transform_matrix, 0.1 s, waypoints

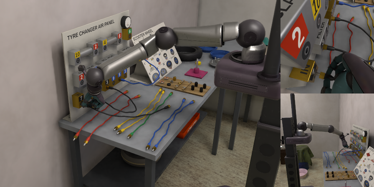R 696 294 885, 51 26 -82, -9 -93 -35, 2, tips 17 34 106, 19 57 108, 6 45 62, -10 43 56, -22 42 51. Base. Camera -173 1310 1616, 44 -78 -45, -87 -50 1
matrix: 0.856 -0.091 0.508 0.696 -0.252 -0.933 0.256 0.294 0.451 -0.347 -0.822 0.885; gripper: 0.002; thumb: 0.017 0.034 0.106; index: 0.019 0.057 0.108; middle: 0.006 0.045 0.062; ring: -0.010 0.043 0.056; little: -0.022 0.042 0.051
base: 0.000 0.000 0.000

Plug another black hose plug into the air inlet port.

matrix: 0.857 -0.085 0.509 0.702 -0.246 -0.934 0.258 0.293 0.453 -0.347 -0.821 0.889; gripper: 0.000; thumb: 0.018 0.041 0.102; index: 0.020 0.050 0.104; ring: -0.010 0.043 0.055; little: -0.021 0.041 0.052
